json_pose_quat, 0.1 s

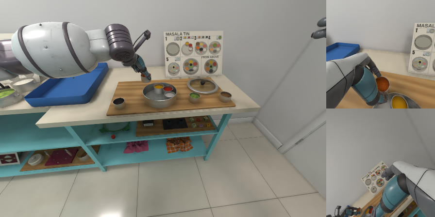R 593 -226 1213, 29 90 -32, 95 -29 5, 119, tips 21 -14 152, 30 130 154, 6 130 155. L 802 275 977, 39 -32 -86, -65 -76 0, 33, tips 22 -20 153, 22 -92 155, 9 -55 81. Camera 257 23 1246, 73 20 -65, 27 -96 0
{"right": {"position": [0.593, -0.226, 1.213], "rotation": [0.331, -0.645, -0.493, -0.480], "gripper": 0.119, "thumb": [0.021, -0.014, 0.152], "index": [0.030, 0.130, 0.154], "middle": [0.006, 0.130, 0.155]}, "left": {"position": [0.802, 0.275, 0.977], "rotation": [0.089, 0.906, -0.332, 0.246], "gripper": 0.033, "thumb": [0.022, -0.020, 0.153], "index": [0.022, -0.092, 0.155], "middle": [0.009, -0.055, 0.081]}}

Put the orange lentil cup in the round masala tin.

{"right": {"position": [0.593, -0.227, 1.213], "rotation": [0.331, -0.646, -0.493, -0.480]}, "left": {"position": [0.754, 0.247, 0.974], "rotation": [0.090, 0.909, -0.327, 0.243], "gripper": 0.018, "thumb": [0.023, -0.029, 0.152], "index": [0.023, -0.084, 0.154], "middle": [0.009, -0.055, 0.082]}}
